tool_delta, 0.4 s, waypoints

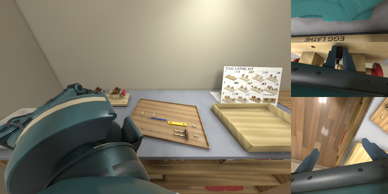R 430 164 75, 0 100 0, -54 0 84, 110. L -362 449 602, 21 81 54, -93 -1 38, 16. Base. Head 57 34. Camera 498, 0 56 83, 100 0 0

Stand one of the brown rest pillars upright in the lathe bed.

R499501500500500500500 L507500510500501500484 B500500501 E498499
